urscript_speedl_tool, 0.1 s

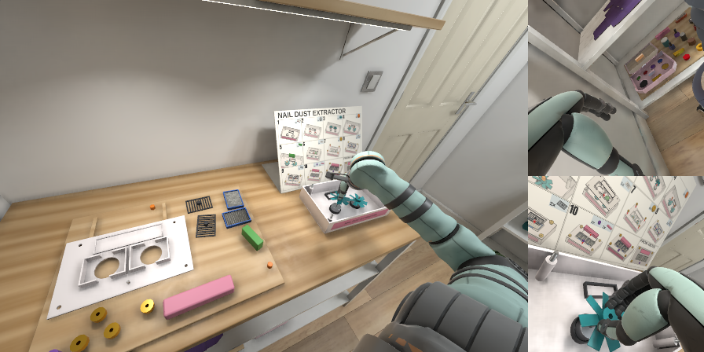R 307 441 472, -1 100 0, 40 0 91, 13, tips 13 25 104, 17 51 105, 4 51 105. L -257 856 -302, 0 100 0, 59 0 -80, 81, tips 13 10 103, 18 -89 104, 3 -89 105. Base. Head -37 31. Camera 1325, 7 63 77, 99 -11 0

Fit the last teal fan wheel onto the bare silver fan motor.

speedl(in_tool([-0.008, 0.001, 0.007, -0.01, -0.03, 0.02]), a=5) # right
rq_move(255) # right
set_thumb([0.000, 0.000, 0.000]) # right
set_index([0.000, 0.000, 0.000]) # right
set_middle([0.000, 0.000, 0.000]) # right
speedl(in_tool([0.000, 0.000, 0.000, 0.00, 0.00, 0.00]), a=5) # left
rq_move(0) # left
set_thumb([0.000, 0.000, 0.000]) # left
set_index([0.000, 0.000, 0.000]) # left
set_middle([0.000, 0.000, 0.000]) # left
set_base([0.000, 0.000, 0.00])
set_head([0.00, 0.00])
